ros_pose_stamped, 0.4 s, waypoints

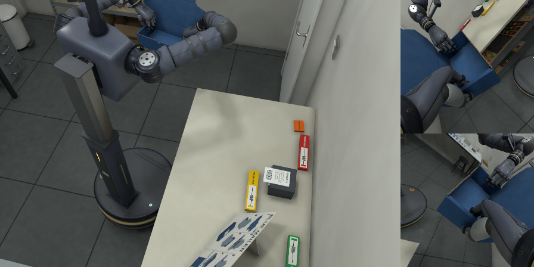R 507 -113 224, 0 1 -100, -19 98 1, 4, tips 15 37 123, 20 57 125, 4 56 125, -13 53 122, -28 53 109. L 487 155 237, 0 0 -100, -6 100 0, 4, tips 15 -35 124, 21 -55 126, 4 -55 126, -12 -55 122, -28 -55 109. Base. Camera -686 -927 1437, 50 31 -81, 54 -84 1
right_pose: {position: {x: 0.5075, y: -0.1130, z: 0.2243}, orientation: {x: 0.096, y: -0.995, z: -0.005, w: 0.000}}
right_gripper: {position: 0.0044}
right_thumb: {thumb_x: 0.0152, thumb_y: 0.0370, thumb_z: 0.1232}
right_index: {index_x: 0.0205, index_y: 0.0571, index_z: 0.1249}
right_middle: {middle_x: 0.0043, middle_y: 0.0557, middle_z: 0.1251}
right_ring: {ring_x: -0.0128, ring_y: 0.0533, ring_z: 0.1215}
right_little: {little_x: -0.0278, little_y: 0.0531, little_z: 0.1092}
left_pose: {position: {x: 0.4875, y: 0.1547, z: 0.2373}, orientation: {x: 0.032, y: -0.999, z: 0.002, w: 0.000}}
left_gripper: {position: 0.0044}
left_thumb: {thumb_x: 0.0154, thumb_y: -0.0355, thumb_z: 0.1240}
left_index: {index_x: 0.0211, index_y: -0.0546, index_z: 0.1258}
left_middle: {middle_x: 0.0038, middle_y: -0.0550, middle_z: 0.1257}
left_ring: {ring_x: -0.0121, ring_y: -0.0551, ring_z: 0.1221}
left_little: {little_x: -0.0277, little_y: -0.0550, little_z: 0.1093}
base: {forward: 0.0000, left: 0.0000, turn_left: 0.000}

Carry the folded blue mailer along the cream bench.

right_pose: {position: {x: 0.5099, y: -0.1151, z: 0.2222}, orientation: {x: 0.094, y: -0.996, z: -0.005, w: 0.002}}
right_gripper: {position: 0.0000}
right_thumb: {thumb_x: 0.0163, thumb_y: 0.0522, thumb_z: 0.1173}
right_index: {index_x: 0.0205, index_y: 0.0481, index_z: 0.1219}
right_middle: {middle_x: 0.0040, middle_y: 0.0504, middle_z: 0.1225}
right_ring: {ring_x: -0.0118, ring_y: 0.0477, ring_z: 0.1189}
right_little: {little_x: -0.0276, little_y: 0.0532, little_z: 0.1092}
left_pose: {position: {x: 0.4911, y: 0.1535, z: 0.2353}, orientation: {x: 0.034, y: -0.999, z: 0.000, w: 0.001}}
left_gripper: {position: 0.0000}
left_thumb: {thumb_x: 0.0173, thumb_y: -0.0553, thumb_z: 0.1163}
left_index: {index_x: 0.0206, index_y: -0.0429, index_z: 0.1205}
left_middle: {middle_x: 0.0045, middle_y: -0.0490, middle_z: 0.1233}
left_ring: {ring_x: -0.0118, ring_y: -0.0518, ring_z: 0.1211}
left_little: {little_x: -0.0274, little_y: -0.0542, little_z: 0.1091}
base: {forward: 0.0025, left: -0.0001, turn_left: -0.088}
